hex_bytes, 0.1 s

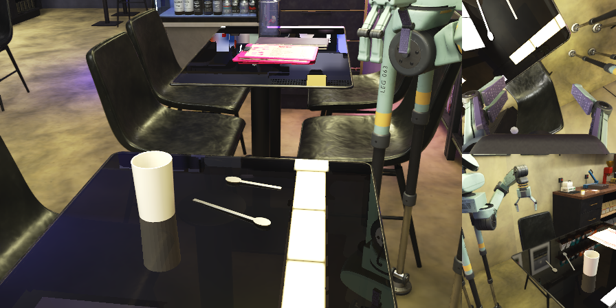R 289 253 961, -2 100 -7, 72 6 69, 109. Camera 556, -1 42 91, 100 3 0

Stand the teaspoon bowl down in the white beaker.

87F7A285A8B281D7B26BF
